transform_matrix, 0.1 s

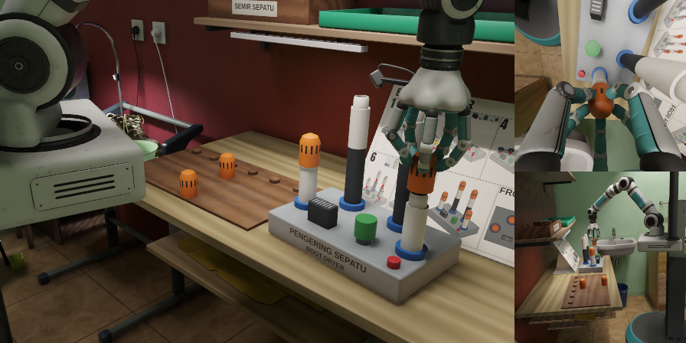R 595 -203 989, 0 2 -100, 84 -54 -1, 35, tips 0 -25 146, 25 -8 146, 16 21 145, -14 20 145, -23 -7 145. Base. Camera -1 -692 1254, 47 80 -37, 87 -50 1
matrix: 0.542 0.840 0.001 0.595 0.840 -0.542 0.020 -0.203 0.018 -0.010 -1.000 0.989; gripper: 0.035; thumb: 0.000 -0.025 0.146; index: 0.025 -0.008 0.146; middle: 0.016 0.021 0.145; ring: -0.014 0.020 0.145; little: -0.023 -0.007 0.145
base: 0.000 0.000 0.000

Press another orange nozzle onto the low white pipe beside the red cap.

matrix: 0.542 0.840 0.001 0.593 0.840 -0.542 0.012 -0.203 0.010 -0.006 -1.000 0.978; gripper: 0.020; thumb: 0.000 0.004 0.127; index: -0.015 0.005 0.115; middle: -0.009 -0.012 0.115; ring: 0.010 -0.013 0.115; little: 0.013 0.005 0.118
